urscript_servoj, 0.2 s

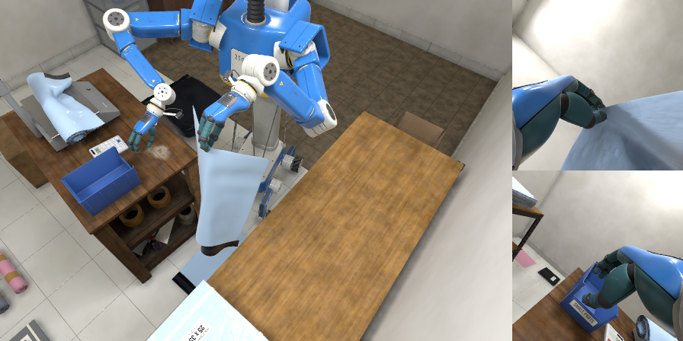R joints 79 75 -96 128 14 -71 108, 590 -230 965, 41 -8 -91, 89 -16 42, 47, tips 15 16 124, 21 78 125, 4 78 125. L joints 76 46 -17 89 45 -80 24, 711 178 1340, 52 -11 -85, -83 17 -53, 2, tips 15 -41 123, 21 -55 125, 4 -61 124. Torso joints 604. Base. Camera 1119 491 1967, -51 -23 -83, -43 90 1
servoj([1.3866, 1.3044, -1.6810, 2.2352, 0.2520, -1.2359, 1.8893]) # right
rq_move(130) # right
set_thumb([0.015, 0.016, 0.124]) # right
set_index([0.021, 0.078, 0.125]) # right
set_middle([0.004, 0.078, 0.125]) # right
servoj([1.3278, 0.8058, -0.2884, 1.5498, 0.7870, -1.4025, 0.4184]) # left
rq_move(249) # left
set_thumb([0.015, -0.041, 0.123]) # left
set_index([0.021, -0.055, 0.125]) # left
set_middle([0.004, -0.061, 0.124]) # left
set_torso([0.604])
set_base([0.000, 0.000, 0.0000])

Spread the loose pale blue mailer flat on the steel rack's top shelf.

servoj([1.3864, 1.3060, -1.6809, 2.2371, 0.2514, -1.2360, 1.8898]) # right
set_thumb([0.015, 0.016, 0.125]) # right
servoj([1.3282, 0.8060, -0.2882, 1.5521, 0.7868, -1.4040, 0.4196]) # left
rq_move(255) # left
set_thumb([0.016, -0.042, 0.123]) # left
set_index([0.021, -0.053, 0.124]) # left
